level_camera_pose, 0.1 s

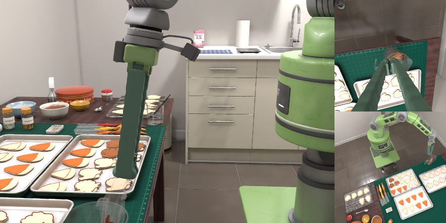R -77 281 601, -16 98 -13, -6 -14 -99, 0. Camera 517, 0 28 96, 100 1 0
R481570400484598487494486401000

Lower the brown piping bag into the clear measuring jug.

R481570400484598487494486401025
